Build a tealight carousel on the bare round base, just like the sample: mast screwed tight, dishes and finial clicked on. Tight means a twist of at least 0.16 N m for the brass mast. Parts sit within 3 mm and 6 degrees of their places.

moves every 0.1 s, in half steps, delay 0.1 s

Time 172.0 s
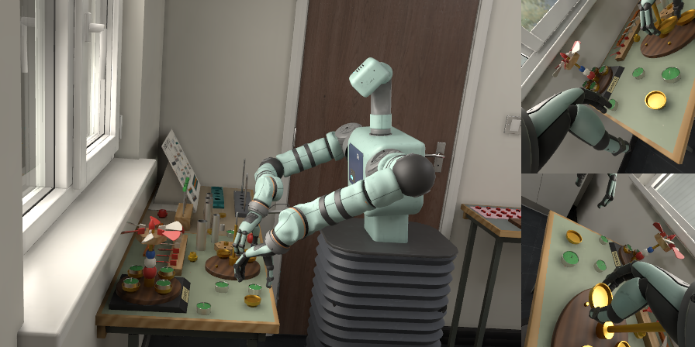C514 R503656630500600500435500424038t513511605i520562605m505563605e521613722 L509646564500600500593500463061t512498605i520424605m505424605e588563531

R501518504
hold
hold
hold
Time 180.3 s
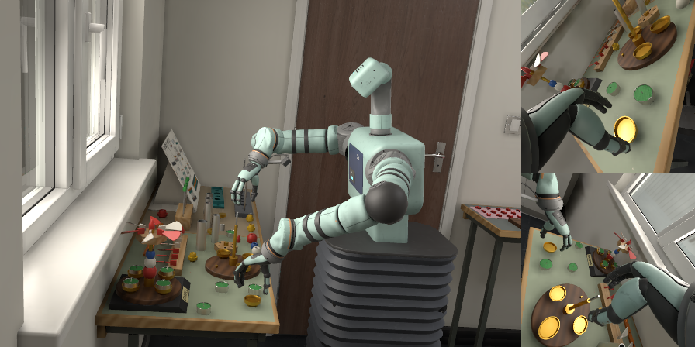C514 R499616646500600499429499430051t513508605i520571606m506571605e514588736 L509661586500600500590500457061t512498605i520424605m505424605e576579532

R484440592500508500500
R483452598500508498500
R482464602502510498500
R481474606502510500500
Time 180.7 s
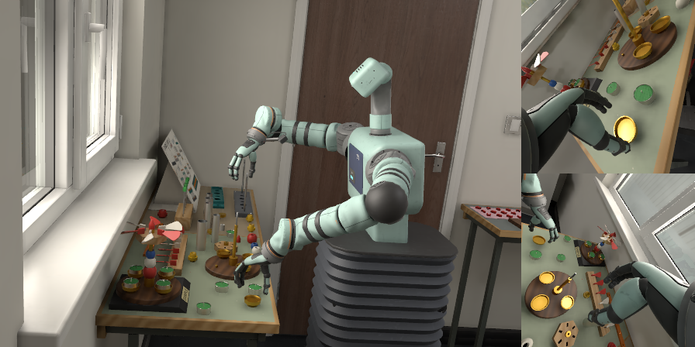C514 R495604663500600500426499433051t513508605i520571606m506571605e519578753 L509661586500600500590500457061t512498605i520424605m505424605e576579532

R481486608500510500500e551502579
R481494608500510500500e557508576
R481504608502508500500e560508569
R483514608502508500500
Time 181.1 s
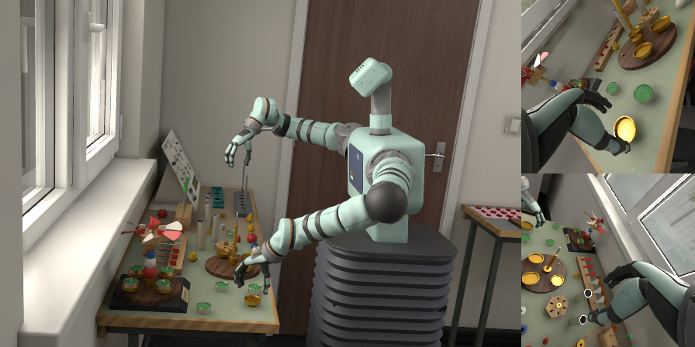C514 R490600689500600499420500440051t513508605i520571606m506571605e530577772 L509661586500600500590500457061t512498605i520424605m505424605e576579532

R482522604500510498500
R482528602500510500500
R484536600502508500500
R485542598502506500500
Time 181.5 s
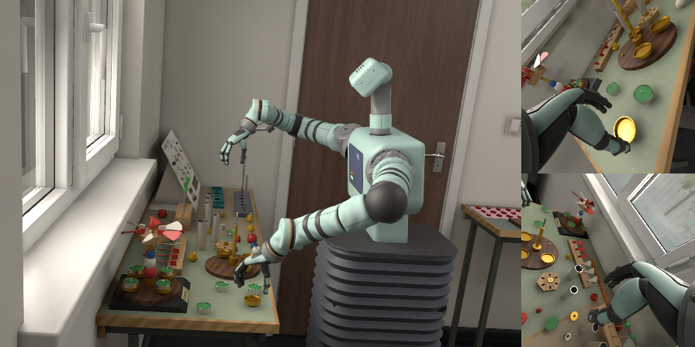C514 R486604712500600499416500445051t513508605i520571606m506571605e545578785 L509661586500600500590500457061t512498605i520424605m505424605e576579532

R485548594500506500500
R484552592500508500500
R486556587502508500500
R487562583502506500500
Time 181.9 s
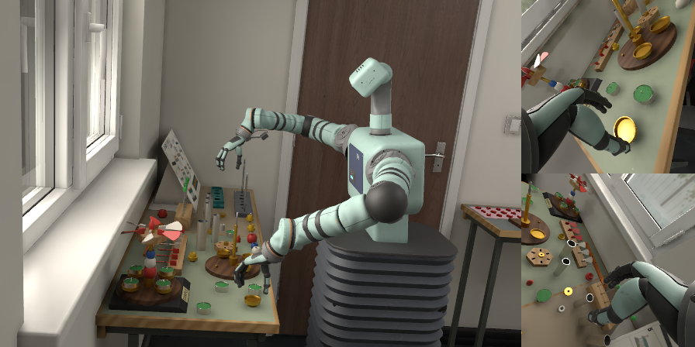C514 R482616734501600499414500449051t513508605i520571606m506571605e558579792 L509661586500600500590500457061t512498605i520424605m505424605e576579532

R489562573
R491556560502502502500
R495542543502502502500
R496528527
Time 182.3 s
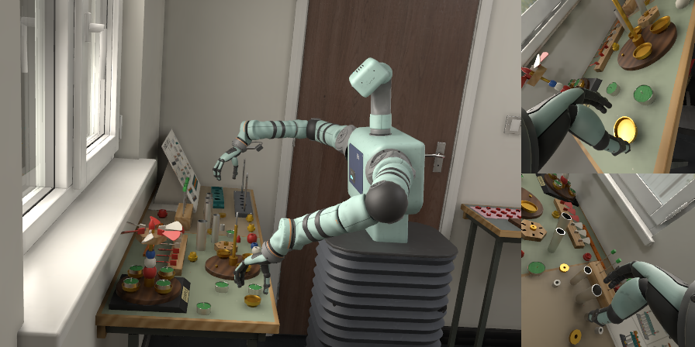C514 R478630750500600500412500452051t513508605i520571606m506571605e564582795 L509661586500600500590500457061t512498605i520424605m505424605e576579532

R500512512
hold
hold
hold
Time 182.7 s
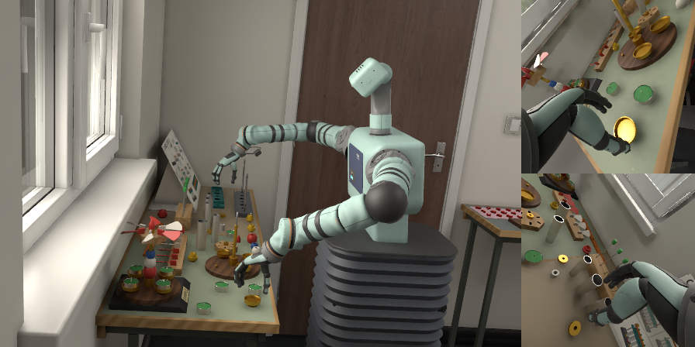C514 R478634754500600500412500452051t513508605i520571606m506571605e565584795 L509661586500600500590500457061t512498605i520424605m505424605e576579532

hold
R502498498 L502498498
R501498496
hold
hold
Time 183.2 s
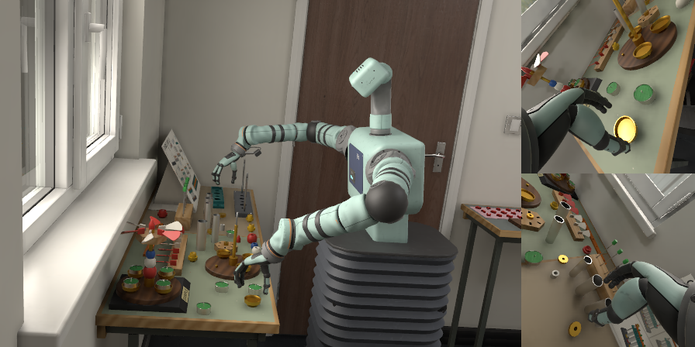C514 R478634753500600500412500452051t513508605i520571606m506571605e564584795 L509661586500600500590500457061t512498605i520424605m505424605e576579532

hold
L502514500
L504530497i500503500m500503500
L504532497500500502500t500497500i500505500m500505500
